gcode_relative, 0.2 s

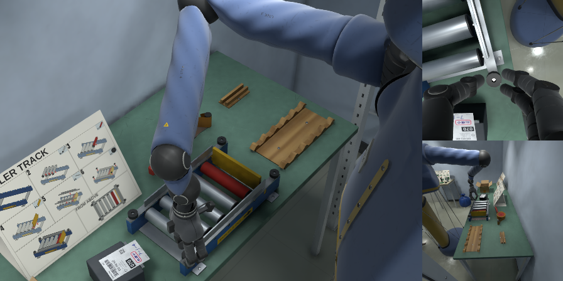R 536 -96 98, 1 -1 -100, -67 74 -1, 29, tips 0 -26 176, 15 25 178, -15 25 178. Base. Camera 296 779 1460, 14 -68 -72, -98 -20 1

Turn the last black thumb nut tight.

G91 G1 X0.3 Y0.6 Z-0.3 A0.1 B0.0 C20.7 S28.9
